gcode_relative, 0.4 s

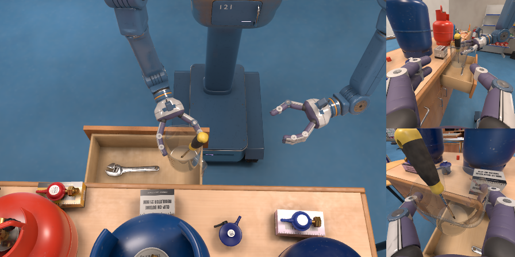R 587 -166 309, 86 39 -34, 41 -91 -1, 109, tips 0 -64 147, 12 63 147, -12 62 147. L 550 133 378, 33 -94 -12, -94 -33 -2, 74, tips 0 46 145, 12 -45 147, -12 -45 147. Camera 1041 -126 1376, -43 -1 -90, -2 100 0

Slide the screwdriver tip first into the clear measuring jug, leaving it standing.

T1 G91 G1 X-3.1 Y-82.6 Z21.1 A-0.4 B-0.1 C-15.7 S94.4
T2 G91 G1 X0.0 Y0.0 Z0.0 A0.0 B0.0 C0.0 S75.0
